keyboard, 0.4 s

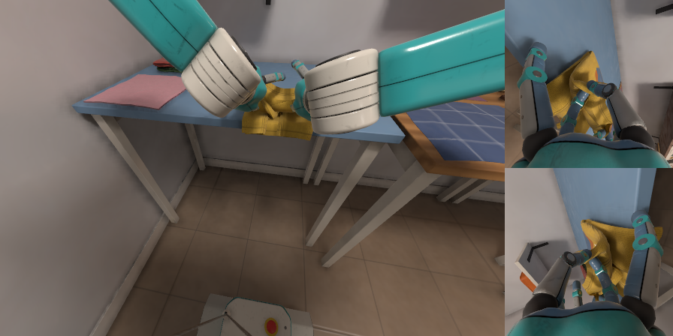R 128 161 377, 15 39 91, -86 51 -8, 0, tips 0 -3 123, 76 0 121, 0 10 121, -76 0 122. L -3 159 404, 15 43 89, -38 -81 45, 0, tips 0 5 124, 76 0 122, 0 -9 122, -76 0 122. Base. Head 9 46. Camera 1031, 0 72 69, 100 0 0

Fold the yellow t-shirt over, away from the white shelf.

R> a2 f19 s14 i3 q1 l3 L> a3 f19 s14 i4 e1 j2 x1
